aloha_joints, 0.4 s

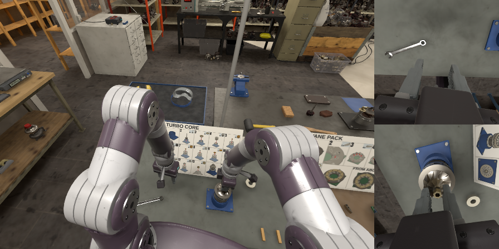R joints -24 21 43 93 1 22 -73, 383 -46 1059, 0 1 -100, 99 11 1, 23. L joints 2 10 38 118 0 14 -2, 331 199 1093, 1 0 -100, 0 -100 0, 46. Torso joints 910. Base. Camera 20 23 1787, 67 19 -72, 28 -96 0
[0.035, 0.175, 0.655, 2.065, -0.005, 0.239, -0.033, 0.49, -0.413, 0.360, 0.759, 1.626, 0.015, 0.387, -1.282, 0.24, 0.910, 0.000, 0.000, 0.000]

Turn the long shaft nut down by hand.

[0.034, 0.175, 0.655, 2.065, -0.006, 0.239, -0.032, 0.49, -0.417, 0.368, 0.753, 1.624, 0.006, 0.393, -2.158, 0.24, 0.910, 0.000, 0.000, 0.000]
